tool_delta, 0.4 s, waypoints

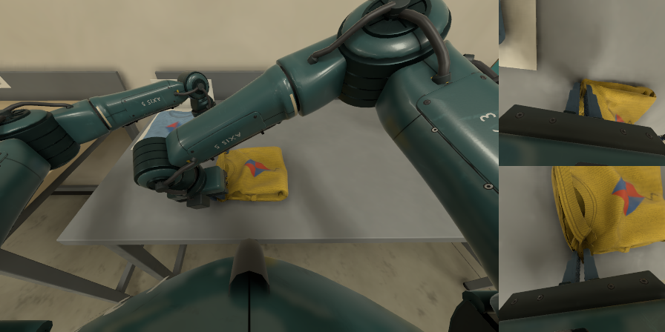R -80 361 255, 25 90 37, 96 -27 2, 9. L -84 362 434, 26 96 -3, 97 -26 1, 9. Base. Head 0 45. Camera 380, 0 71 71, 100 0 0

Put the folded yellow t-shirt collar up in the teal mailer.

R500500499500500500499 L500500501500500500495 B500501500
